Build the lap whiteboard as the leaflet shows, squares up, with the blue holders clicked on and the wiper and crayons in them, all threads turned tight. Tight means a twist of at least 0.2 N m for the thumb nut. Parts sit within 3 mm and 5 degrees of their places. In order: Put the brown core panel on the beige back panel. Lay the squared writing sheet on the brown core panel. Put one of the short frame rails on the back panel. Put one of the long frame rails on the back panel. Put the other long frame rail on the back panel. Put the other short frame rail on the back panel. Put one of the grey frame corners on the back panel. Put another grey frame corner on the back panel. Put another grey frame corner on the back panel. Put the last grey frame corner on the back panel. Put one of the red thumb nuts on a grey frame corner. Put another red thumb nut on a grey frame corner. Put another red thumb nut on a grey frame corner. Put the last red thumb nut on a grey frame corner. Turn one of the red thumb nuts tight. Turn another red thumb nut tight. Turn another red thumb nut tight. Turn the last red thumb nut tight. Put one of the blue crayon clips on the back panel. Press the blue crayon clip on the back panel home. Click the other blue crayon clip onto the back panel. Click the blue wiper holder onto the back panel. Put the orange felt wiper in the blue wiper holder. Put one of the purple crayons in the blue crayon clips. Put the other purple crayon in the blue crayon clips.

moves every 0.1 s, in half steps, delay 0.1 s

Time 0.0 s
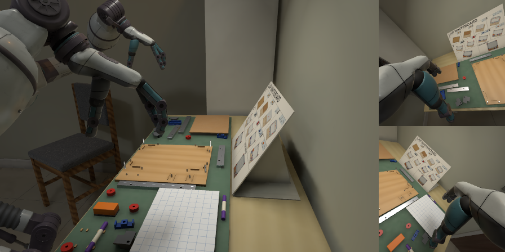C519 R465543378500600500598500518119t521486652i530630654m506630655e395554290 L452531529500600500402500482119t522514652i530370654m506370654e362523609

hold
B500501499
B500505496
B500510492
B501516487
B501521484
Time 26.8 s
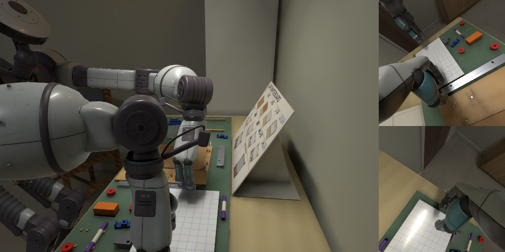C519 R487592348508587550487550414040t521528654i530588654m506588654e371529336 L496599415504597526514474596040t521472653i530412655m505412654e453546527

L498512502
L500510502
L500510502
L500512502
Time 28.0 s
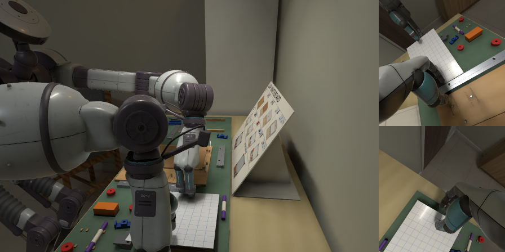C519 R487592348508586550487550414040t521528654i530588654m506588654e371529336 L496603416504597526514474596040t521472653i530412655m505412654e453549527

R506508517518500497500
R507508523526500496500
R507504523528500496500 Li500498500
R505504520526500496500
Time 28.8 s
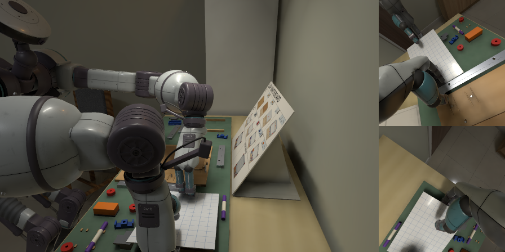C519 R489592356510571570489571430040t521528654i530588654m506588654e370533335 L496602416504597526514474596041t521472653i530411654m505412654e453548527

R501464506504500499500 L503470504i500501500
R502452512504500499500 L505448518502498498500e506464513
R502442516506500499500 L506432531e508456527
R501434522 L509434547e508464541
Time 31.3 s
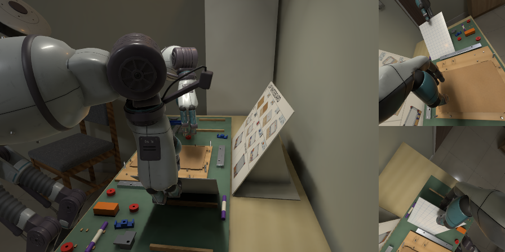C519 R490566366510567574490574434011t522543654i530575655m506574655e373526337 L494580478497599515475485596040t521472653i530412654m505412654e444542600

Rt499506499i500495500m500494499 L485500635492472499500e424506630
Rt499506499i500494500m500494499 L485500633492470497500e416504623
Ri500494500m500494500 L487500633492470497500e409502616
Rt500499500i500496500m500499500 L487500633492470497500e404502609
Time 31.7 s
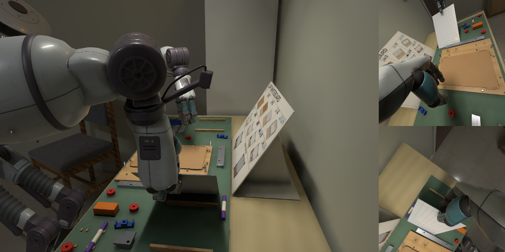C519 R490566367510567574490574434000t521549653i530569655m506568655e373526337 L491580506497600507455492589040t521472653i530412654m505412654e427543627

Rt501510496i500494497m500497497 L486500631492472497500e401498599
Rt503522491i499488494m501494495 L487504621493474497500e403498586
Rt504530487i499484492m501491495 L489502605495476497500e411494571
Rt504527489 L492508572498484498500
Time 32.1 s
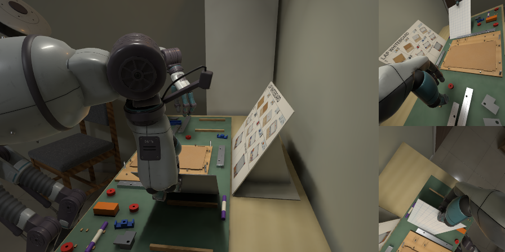C519 R490566367510567574490574434000t521550652i529567654m506568654e373526337 L488580531499600501439499579040t521472653i530412654m505412654e407543645

L496514543498490500500
L498512516
hold
hold
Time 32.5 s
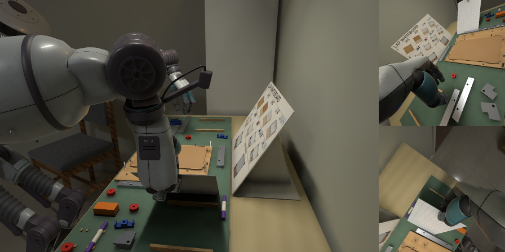C519 R490566366510567574490574434000t521551652i529567654m506568654e373526337 L487582539500600500434500575040t521472653i530412654m505412654e402543649

hold
hold
R500496500
R500480500
R500456502498500500500
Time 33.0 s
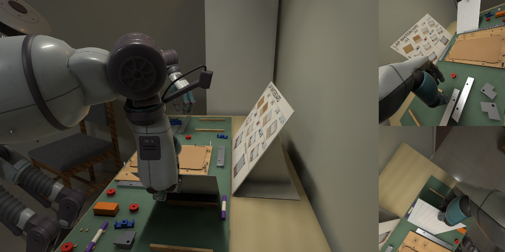C519 R490565367510567574490574434000t521551652i529567654m506568654e373525337 L487582539500600500434500575040t521472653i530412654m505412654e402543649

R501424508496498501500
R503404520494492501500e523454519
R504412554494476501500
R507436592494460501500
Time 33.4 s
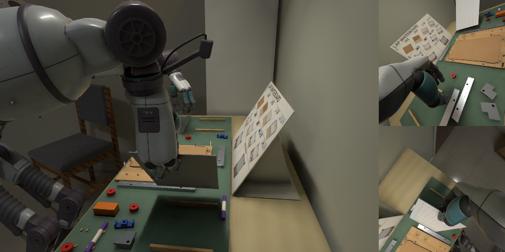C519 R490550369508569572493572431000t521551652i529567654m506567654e378518340 L487582539500600500434500575040t521472653i530412654m505412654e402544649

R509468618498448500500
R510490628500444500500
R508502630502442502500e557488542
R508498630502442500500
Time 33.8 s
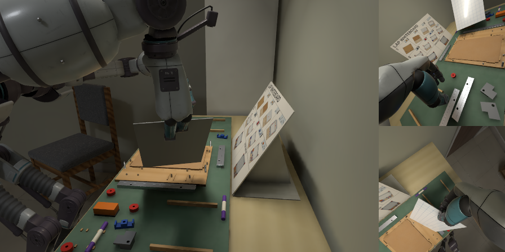C519 R491544393482571568518570431000t521551653i529567654m506567654e389515348 L487582539499600500434500575040t521472653i530412654m505412654e402543649

R506496630502442500500
R507500632502442500500
R507500634502442500500
R507500634500442500500e569488573
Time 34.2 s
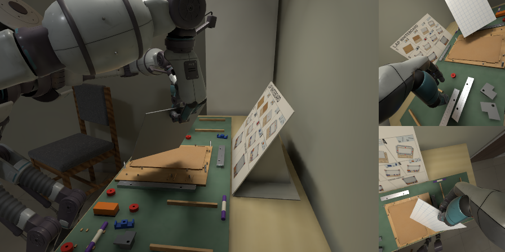C519 R491544419455571555544571445000t521551653i529567654m506567654e403513360 L487582539500600500434500575040t521472653i530412654m505412654e402543649

R505500635500442500500e562462580
R505498635502442500500e558462585
R503500633502444500500e563484590
R504506629502446500500e564496594
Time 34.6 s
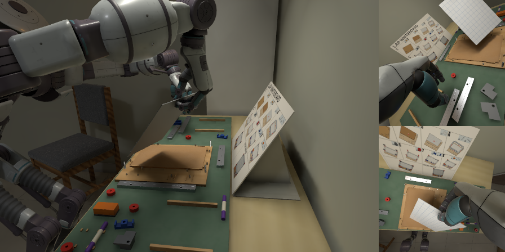C519 R492544446437571532563571468000t521551653i529567654m506567654e416508378 L487582539499600500434500575040t521472653i530412654m505412654e402543649

R503528609502454500500e549508576
R502544583502466500500
R500546544500482500500
R500534514500494500500 L500498498
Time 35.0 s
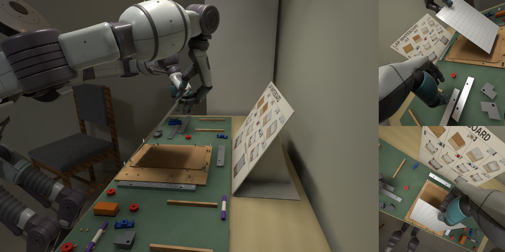C519 R492550466430570511570571488000t521551653i529567654m506567654e425510390 L487582539499600500434500575040t521472653i530412654m505412654e402543649

R500518500t503526489
R500508498502500500500
R500502500
R500502500
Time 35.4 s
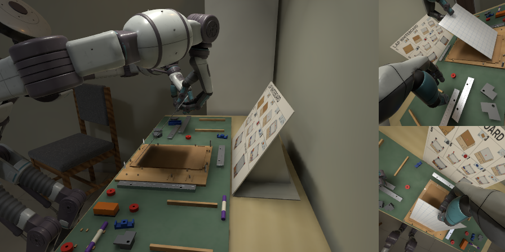C519 R492554466430571511570571489000t521551653i529567654m506567654e425512390 L487582539500600500434500575040t521472653i530412654m505412654e402543649

hold
hold
hold
R494514503503500510500
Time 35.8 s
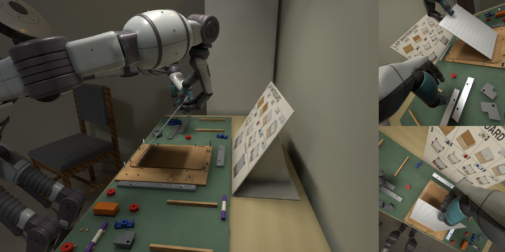C519 R492554466430571511570571489000t521551653i529567654m506567654e425512390 L487582539500600500434500575040t521472653i530412654m505412654e402543649

R493528505504500516500
R494532503504500514500
R498520500
R498510500501500504500
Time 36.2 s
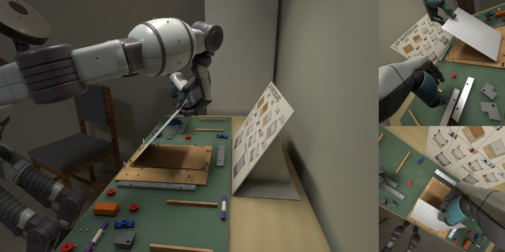C519 R491559467425565512564576491000t521551652i529567654m506567654e426516390 L488582539499600500434500575040t521472653i530412654m505412654e402543649

R498504500
hold
hold
R500500500
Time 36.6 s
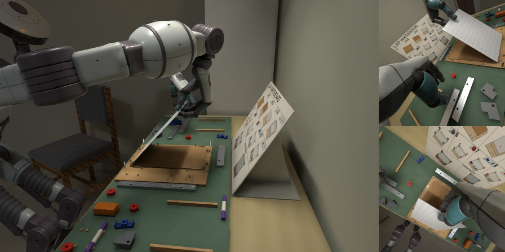C519 R490559467424564512563577491000t521551653i529567654m506567654e426517391 L487582539500600500434500575040t521472653i530412654m505412654e402543649

hold
hold
R500502500500498500500
R500504500
